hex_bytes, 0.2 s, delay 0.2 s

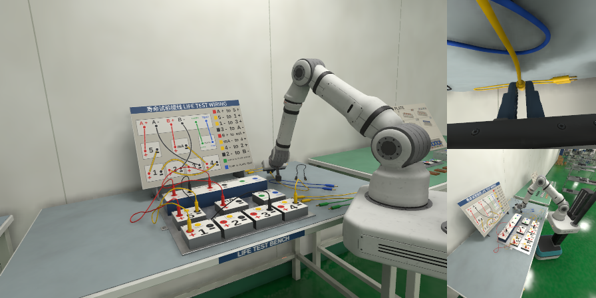R 220 385 1329, -8 56 82, -100 1 -10, 11. Base. Camera 421, -1 19 98, 100 7 0

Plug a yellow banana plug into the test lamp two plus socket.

6D785761D8618E684CFFF800800800
